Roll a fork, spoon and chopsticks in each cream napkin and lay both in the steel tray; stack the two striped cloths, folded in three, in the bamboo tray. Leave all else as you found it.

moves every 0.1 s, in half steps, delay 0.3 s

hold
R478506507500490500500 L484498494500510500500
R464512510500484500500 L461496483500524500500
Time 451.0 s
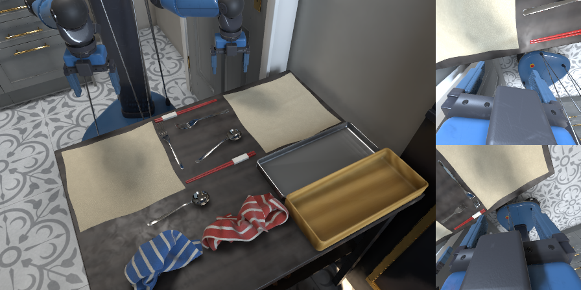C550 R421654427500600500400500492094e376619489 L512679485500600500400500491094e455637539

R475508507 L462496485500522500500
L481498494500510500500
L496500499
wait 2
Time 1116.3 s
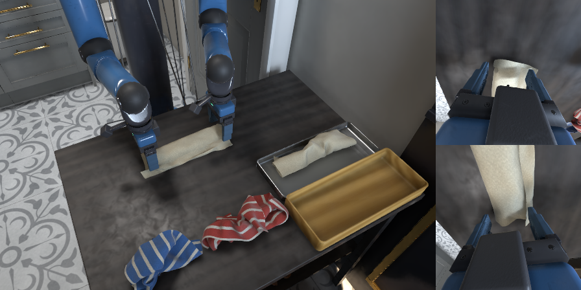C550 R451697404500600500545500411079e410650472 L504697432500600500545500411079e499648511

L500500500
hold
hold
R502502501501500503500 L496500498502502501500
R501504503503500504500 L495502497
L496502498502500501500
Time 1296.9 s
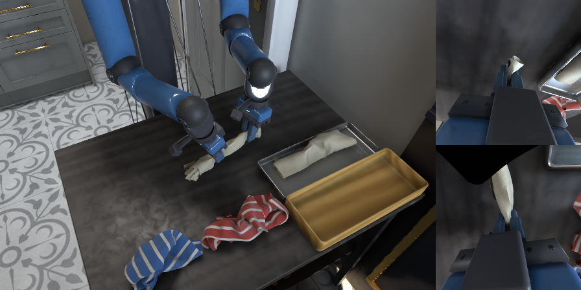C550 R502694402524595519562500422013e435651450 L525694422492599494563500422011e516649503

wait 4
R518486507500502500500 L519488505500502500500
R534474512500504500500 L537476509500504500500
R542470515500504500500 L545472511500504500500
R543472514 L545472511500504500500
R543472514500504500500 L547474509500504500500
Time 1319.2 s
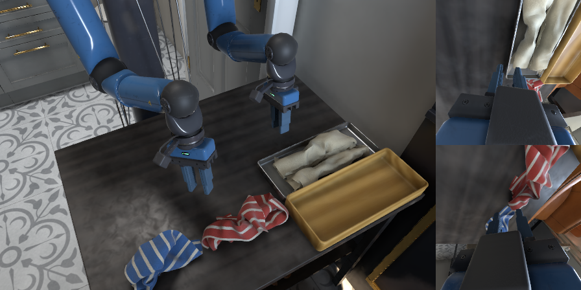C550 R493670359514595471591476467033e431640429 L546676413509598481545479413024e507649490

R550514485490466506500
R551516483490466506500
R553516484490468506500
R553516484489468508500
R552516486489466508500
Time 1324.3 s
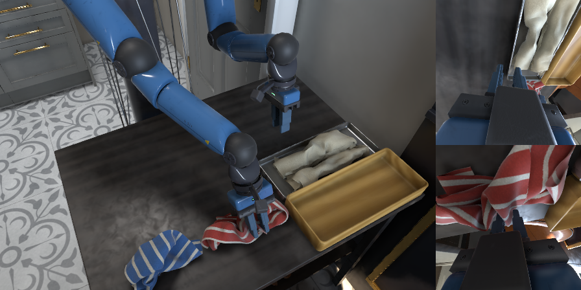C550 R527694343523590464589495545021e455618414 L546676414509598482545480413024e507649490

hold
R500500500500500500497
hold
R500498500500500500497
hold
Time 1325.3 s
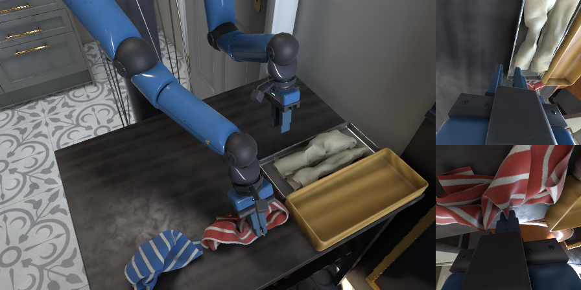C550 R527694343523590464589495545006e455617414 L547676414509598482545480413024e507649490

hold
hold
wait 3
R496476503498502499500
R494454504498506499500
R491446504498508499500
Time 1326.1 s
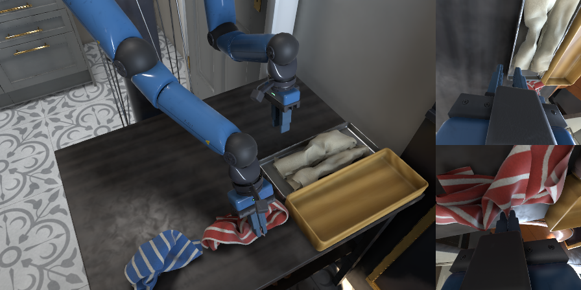C550 R527694343523590464589495545006e455617414 L547676414509598482545480413024e507649490

R491446504498508499500
R487450507498508499500
R486452506499510497500
R480460508501516494500
R475466510502522492500
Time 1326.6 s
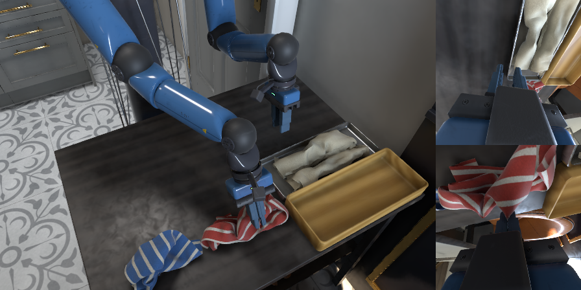C550 R525683344522590462591495541006e451623418 L546676414509598482545480413024e507649490

R470472514505524489500
R468472515506526488500
R466474514506526488500
R466474514506528488500
R468474515506528488500
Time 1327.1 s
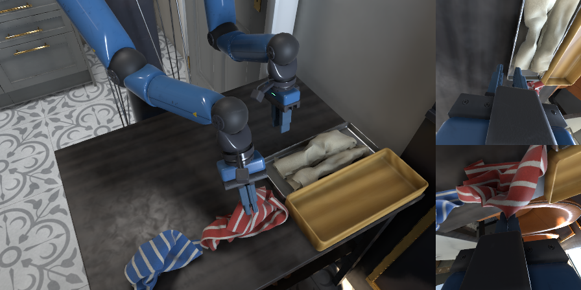C550 R519672347521589459596488525006e446630422 L547676414509598482545480413024e507649490

R468474515505526489500
R468474515505526489500
R466474514506528488500
R466476514506528488500
R464482518506528488500
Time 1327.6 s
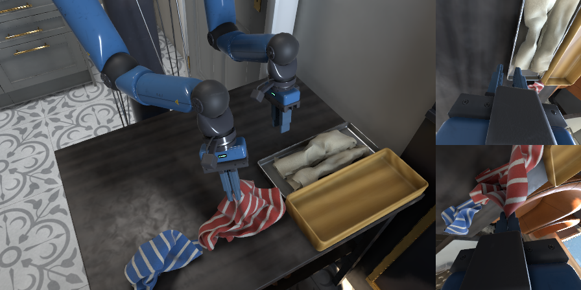C550 R510665351522588459597476499006e440635426 L547676414509598482545480413024e507649490

R461490520506528488500
R456498520508528488500
R453502521510530489500
R452506523511530488500
R452508525511530488500
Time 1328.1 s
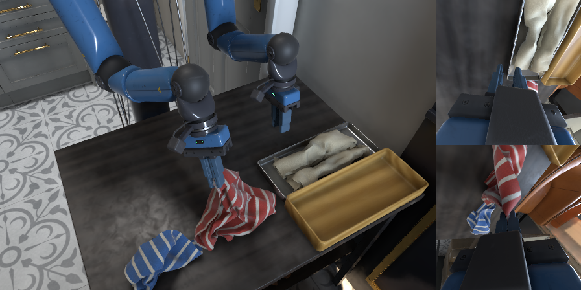C550 R500659355521588458590465472006e434640430 L547676414509598482545480413024e507649490

R452508525510530489500
R452508523510530489500
R452508525510532489500
R452508525508532488500
R452508523508530488500
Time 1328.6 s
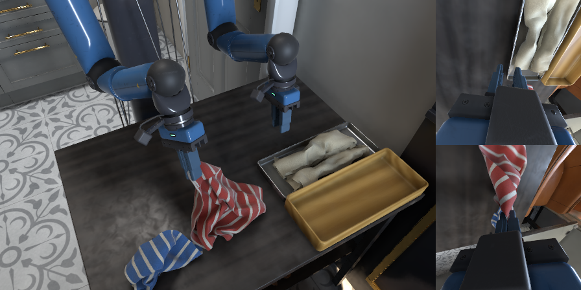C550 R487661362520590461573459445006e425644435 L546676414509598482545480413024e507649490

R457506523510528489500
R463506519509524491500
R474504511505516494500
R486502506504508497500
R494502504
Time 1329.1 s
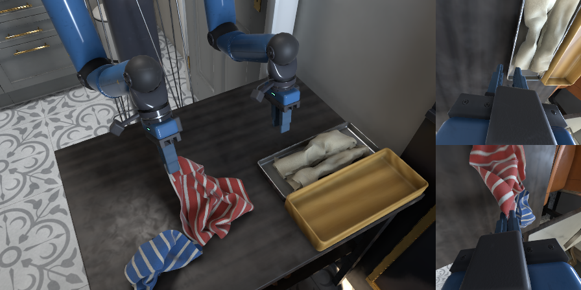C550 R474663368519591463549458424006e416648442 L546676414509598482545480413024e507649490

R499500502500502500500
hold
hold
hold
hold
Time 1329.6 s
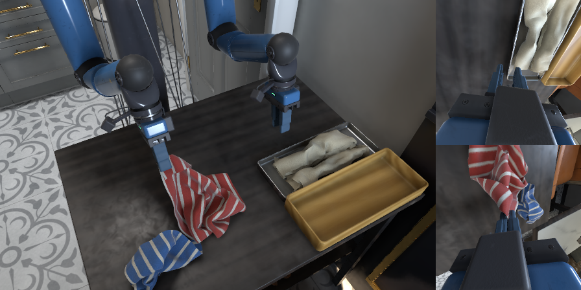C550 R470664370519591464541459418006e414649444 L547676414509598482545480413024e507649490

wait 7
R498500499 L495500497500502500500
R494502499501500498500 L471508483504506500500
R487502498505500496500 L443516467506512501503
R481502497505500496500 L429520459508514502500
R481502497504498496500 L428518457508514502504
R484502496505500496500 L430518458508514502500
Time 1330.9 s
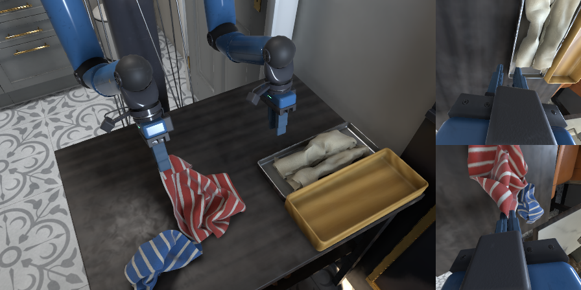C550 R470664370519591464541459418006e414649445 L542677411508598483542482411024e506649489

R486502497504500497500 L429520459510514503500
R486502497504500497500 L432520461510512503500
R486502497505500496500 L436520463507512504500
R484502496 L446520470505514503500
R486502497504500497500 L455522475505514503503
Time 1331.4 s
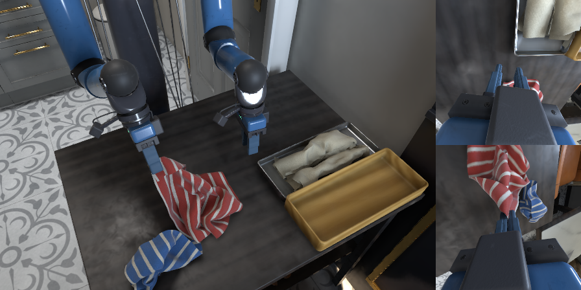C550 R465665369523592468540461417006e412649445 L522683400505600491530490405028e504647481

R491502500 L461522480505512503500
R496500500501500498500 L464522482505512503500
L468522484504512505500
L471520486503510504500
L480512490502506501500
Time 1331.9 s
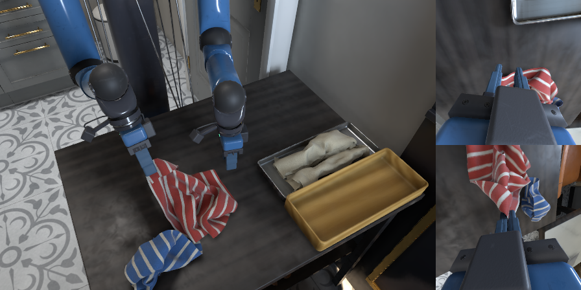C550 R462665368525592471539463416006e410649445 L509689392502600497518497402028e501644473

L489506495
hold
hold
hold
L485502503502496501500
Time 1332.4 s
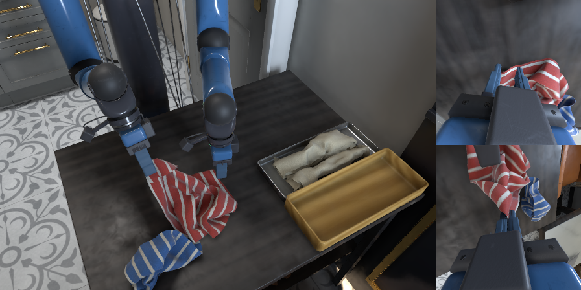C550 R462665368526592471539463416006e410649445 L503693389501600500512499401031e499642469

L469504504502490501503
L464506504500488500500
L470508505500488500500
L480510503
L490512502499496502500
L496514500
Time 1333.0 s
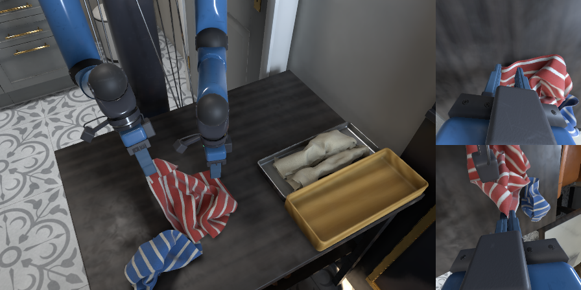C550 R462665368526592471539463416006e410649445 L498694390500600500518500402034e497642470

L498514499
L500514500
L500512500
L500508500
hold
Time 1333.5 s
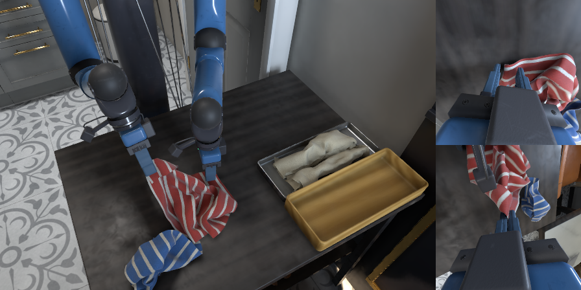C550 R462665368526592471539463416006e410649445 L495697391500600500522500402034e497643470

L500500500
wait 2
L499502502
L499504502
L500506500
L500506500
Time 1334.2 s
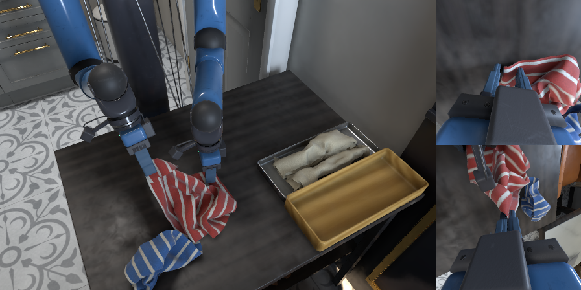C550 R462665368526592471539463416006e410649445 L495700390500600500522500402034e497643470

L500506500
L500508500
L502508501502500501497
hold
hold
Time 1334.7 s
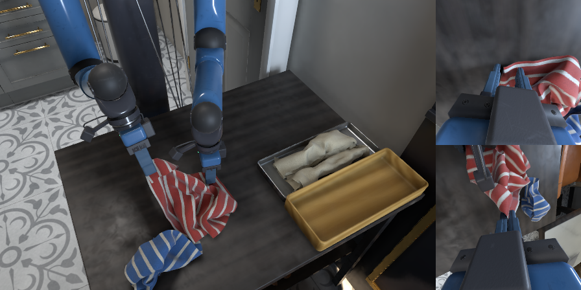C550 R462665368526592471539462416006e410649445 L495701390500600500522500402034e497643471

hold
L501506503502500501497
hold
L499508502503500499497
hold
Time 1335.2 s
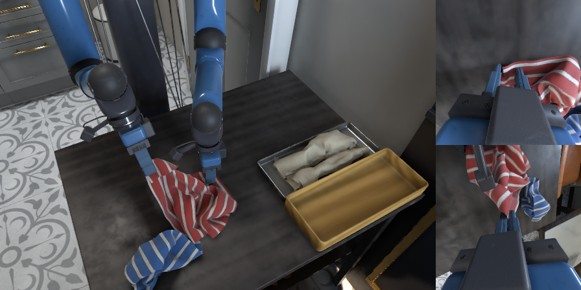C550 R461665368526592471539463416006e410649445 L495701390500600500522500402028e497643470

L500506504
hold
L501508503502500501497
hold
L500508504502500501497
hold
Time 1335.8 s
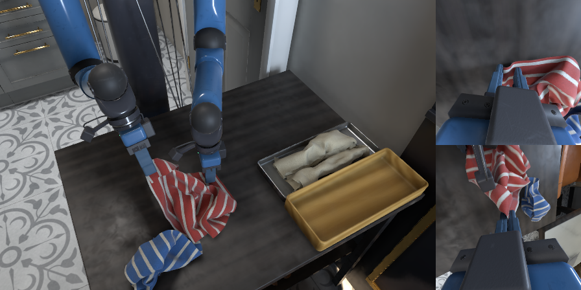C550 R462665368526592471539463416006e410649445 L495701390500600500522500402025e497643470

L500506504502500501497
L500508504
hold
hold
L498508504502500501497
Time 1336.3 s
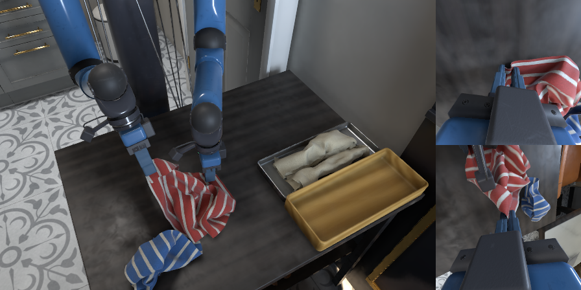C550 R462665368526592471539463416006e410649445 L495701390500600500522500402017e497643470

hold
L500508504502500501497
hold
R500500500 L500508504502500501497
hold
hold
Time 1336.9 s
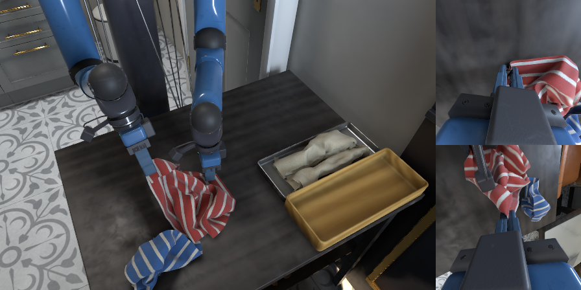C550 R462665368526592471539463416006e410649445 L495701390500600500522500402012e497643470

hold
L500508504502500501497
hold
hold
hold
hold
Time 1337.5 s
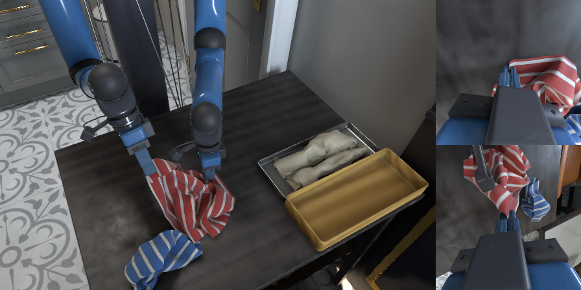C550 R461665369526592471539463416006e410649445 L495701390500600500522500402004e497643470

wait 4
R501496498497500501500 L504492502498496499500
R502492496 L508476502495494497500
R502490496497500501500 L511464501493494496500
R500490496496500503500 L513462502493494496500
R500490496495500502500 L513460500491492495500
R502488496 L514456498489492495500
R503484495496500500500 L519450498488492494500
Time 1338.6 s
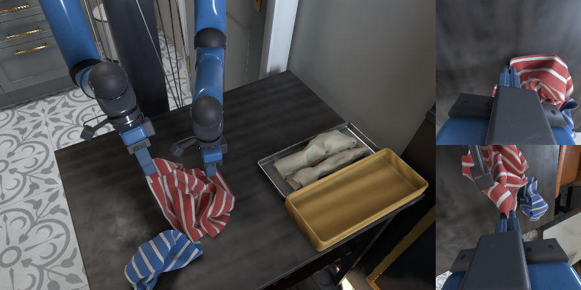C550 R462664368525592469539461416006e410649445 L497696390502600496525496403003e497644472

R505478491493500501500 L526444497483490494500
R505476491494502499500 L529438497480490495500
R505474491494502499500 L530434498481490493500
R505474491492500498500 L530432498481488493500
R505474489492500498500 L531432496479488492500
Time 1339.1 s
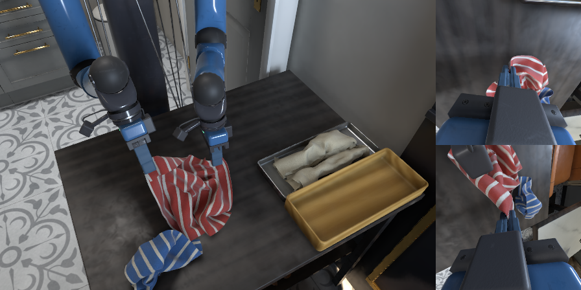C550 R462660366524590465539458418006e411649444 L502683390507599485532483407003e497645476

R505472489492500498500 L531432496479490492500
R505468489492500498500 L531432496479492492500
R506462488490500497500 L526432493481494493500
R506456488488500496500 L521432490482496491500
R506452488487500495500 L520430488482498491500
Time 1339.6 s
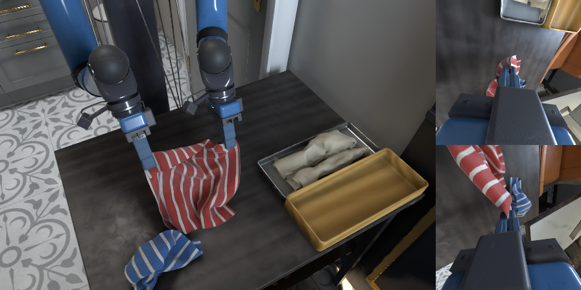C550 R464653363526587458538451421006e413648441 L510664389516593467539463416003e498646479

R507450486487500495500 L518430487484500492500
R507448486487502495500 L517430488484500492500
R507448486485502495500 L517432488482500491500
R507448486485500495500 L519430489482500491500
R506448488487500495500 L517430488484500492500
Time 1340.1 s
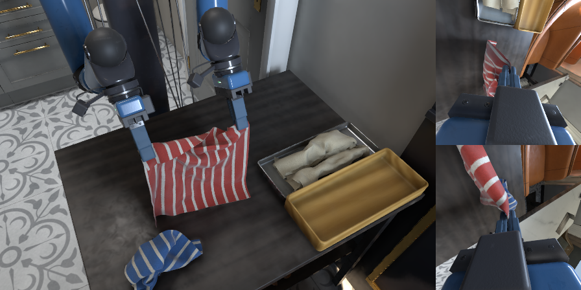C550 R466640360529581449536442427006e416647438 L516645386524585453539447425003e499645477

R506452488487500495500 L514436489485500490500
R505458489488500496500 L514444489487500491500
R504472493493500496500 L510462494491500495500
R502484496496500498500 L506478496495500497500
R501492498
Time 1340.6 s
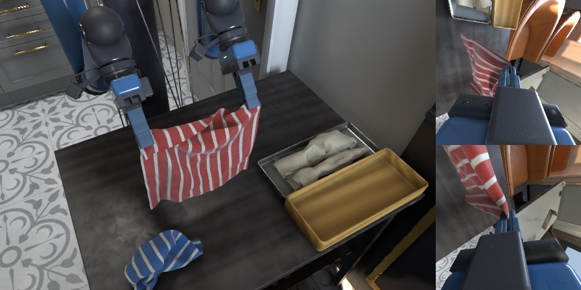C550 R468626356532572439533431436006e419645434 L521626383531574440533433434003e500643471

hold
hold
hold
hold
hold
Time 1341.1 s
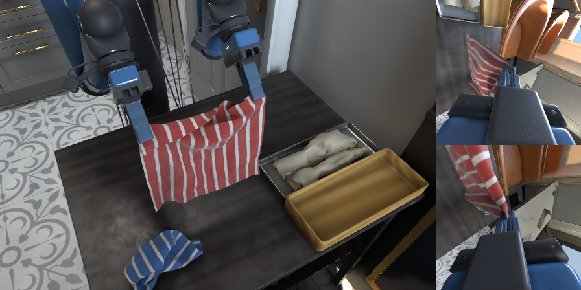C550 R468622355533570436532428438006e421644432 L523621382533570437532429437003e500642469

L500498500
hold
hold
hold
hold
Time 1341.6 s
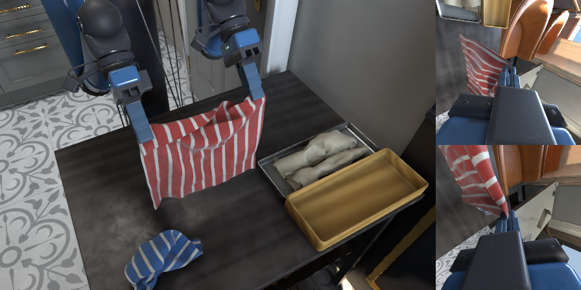C550 R468622355533570436532428438006e421644432 L523621382533570437532429437003e500642469

hold
hold
hold
hold
hold
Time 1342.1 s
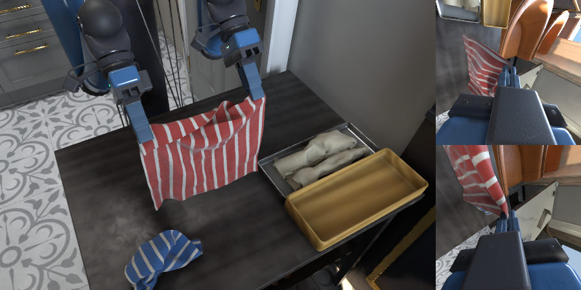C550 R468622355533570436532428438006e421644432 L523621382533570437532429437003e500642469

hold
hold
hold
hold
hold
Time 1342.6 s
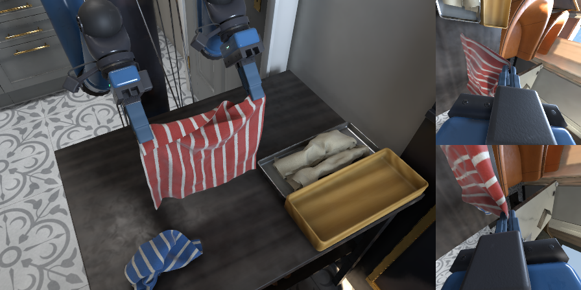C550 R468622355533570436532428438006e421644432 L523621382533570437532429437003e500642469

hold
R497528505504500502500 L499526506503500504500
R493556510509500505500 L497554514508500506500
R491564513511500505500 L495564518511500505500
R487564520512500506500 L493562523512500506500
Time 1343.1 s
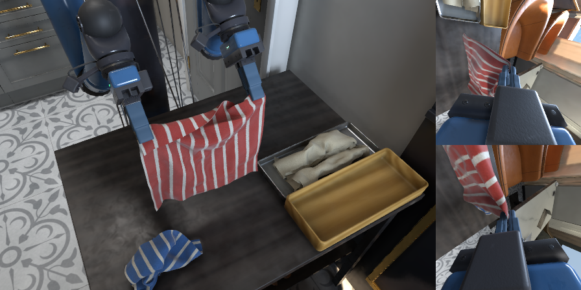C550 R468622355533570436532428438006e421644432 L523621382533570437532429437003e500642469

R480562530514500507500 L487560534512500506500
R475560541514500507500 L482560545512500506500
R473558549514500507500 L476558551514500507500
R474556552514500507500 L476556553514500507500
R475552550514500507500 L476552551514500507500
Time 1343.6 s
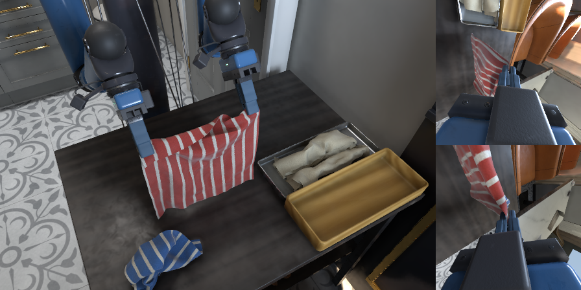C550 R465639360528578444536437431006e415648440 L521637388528578444536437431003e500646479

R475548545514500507500 L476548546514500507500
R476546544514500507500 L477546545512500506500
R478544543512500506500 L478546543512500506500
R478542543512500506500 L478546543514500507500
R478542543514500507500 L478544543514500507500
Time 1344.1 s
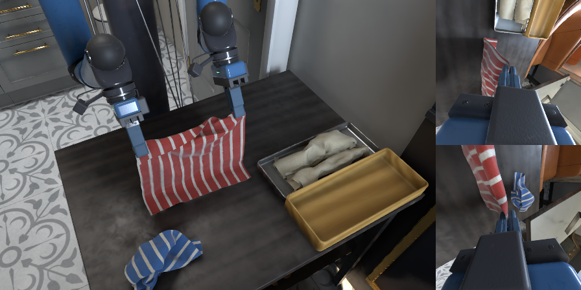C550 R458654373523586455539449423006e407651452 L515652402523586455539449423003e498650492

R478544543514500507500 L478544543514500507500
R478544543514500507500 L478544543514500507500
R478540543512500506500 L480542544514500507500
R478538543512500506500 L480540544512500506500
R476538542514500507500 L478540543512500506500
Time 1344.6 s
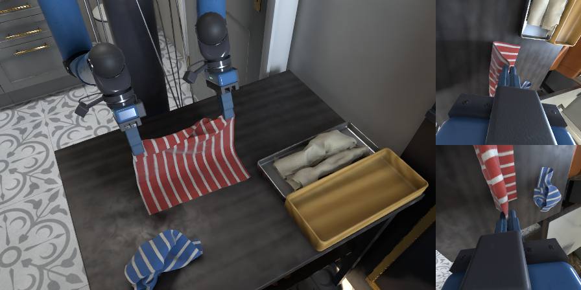C550 R452666385517593466542462418006e400651461 L508665414517592466542462418003e497651502

R476538542514500507500 L478540543514500507500
R478538543512500506500 L478538543514500507500
R478536543512500506500 L478538543514500507500
R478534543514500507500 L478538543514500507500
R478534543514500507500 L478536543513500509500
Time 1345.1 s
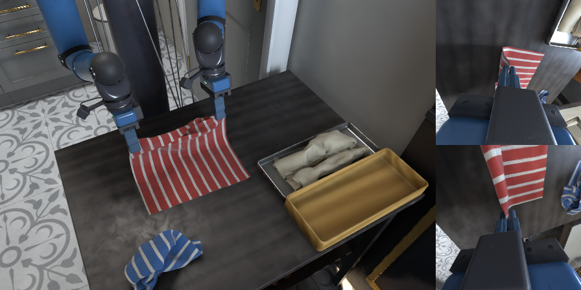C550 R445677396511597478544476414006e395650468 L503676425511597478544475414003e497651512

R478530543514500507500 L478532543513500509500
R478526543516500508500 L478528543514500507500
R480524539516500508500 L480526539516500508500
R483522534516500508500 L483524534516500508500
R489520521514500507500 L489522521514500507500
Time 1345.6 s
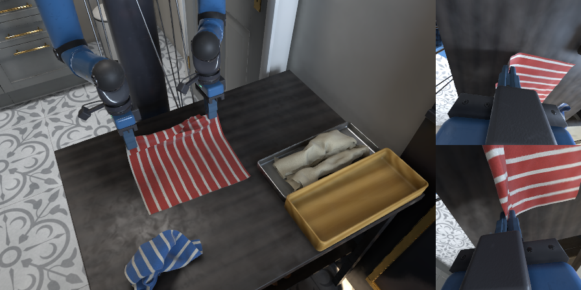C550 R439687408504599491545490411006e389649475 L497686437504600491546490412003e498650519

R496518507512500506500 L495520509514500507500
R501518498512500506500 L500518500512500506500
R503518495511500505500 L503518495511500505500
R504518493507500504500 L504518493
R504516493 L504516493502500501500
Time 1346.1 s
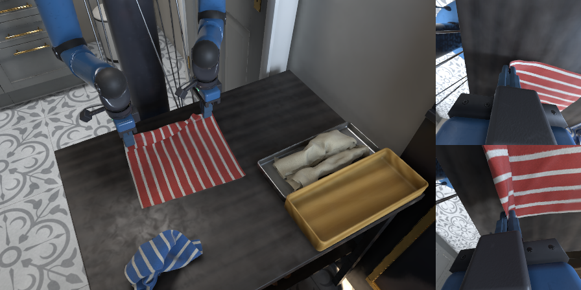C550 R436693416498600504545504411006e389649475 L493692445498600504546504411003e498650520

R503512495 L504514493
R503510495 L503510495
R501508494 L502506496
L502504496
R500502500
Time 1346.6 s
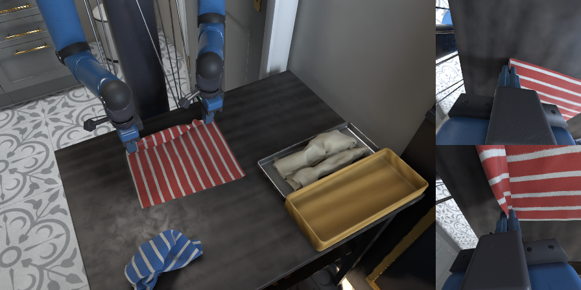C550 R436698414494599511545512412006e392650471 L494698443494599510545512412003e497651516

hold
R500500500
hold
hold
hold
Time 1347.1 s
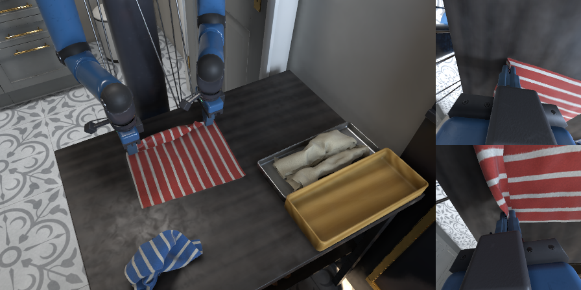C550 R437699413494599510545512412006e393650471 L494699442494599510545511412003e497651516

R500500500500500500524 L500502500500500500523
hold
hold
hold
hold
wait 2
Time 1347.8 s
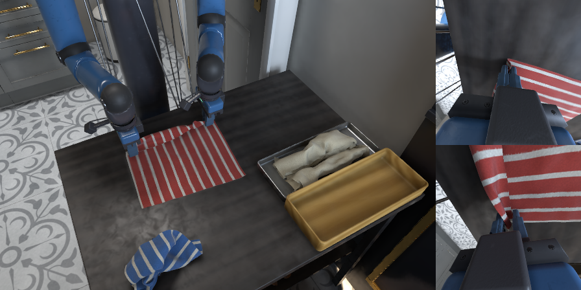C550 R437699413494599510545512412028e393650471 L494699442494599510545512412013e497651516

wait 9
R500486500498500499500 L500488500498500499500
R500474500495500497500 L500476500496500498500
R501470498493500496500 L500470500495502497500
R501472498493500496500 L503472499493502496500
R503474495495500497500 L505474494493500496500
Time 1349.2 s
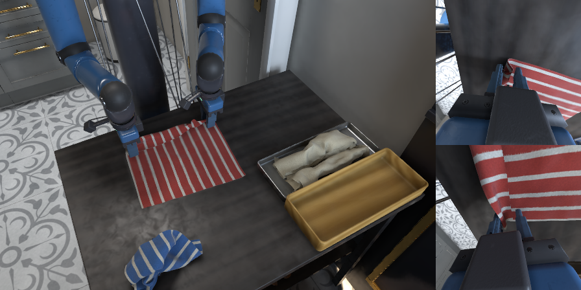C550 R437697413495599509545510411030e393650471 L494697442495599509546510412026e497651516

R505476487495500497497 L510476485495500497500
R507478468496500495500 L518480469496500495500
R512484450496500495500 L527484455496500495500
R513488439495500497500 L535486444495500497500
R515488436494500499497 L540488439495500497497
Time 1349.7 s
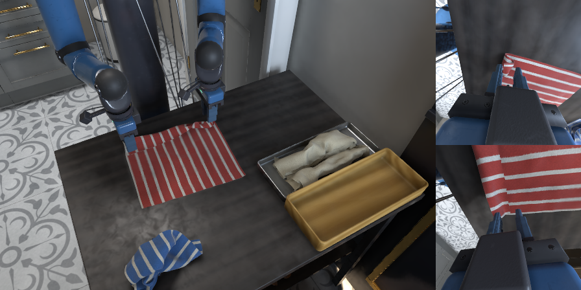C550 R437690411498600503545504411030e392650472 L496690440498600503545504411026e497651516

R513490439495500497500 L538490443495500497500
R511490447495500497500 L532492451495500497497
R509492464 L521494468496500498497
R505496480 L511496483
R501498494498500499500 L504496493
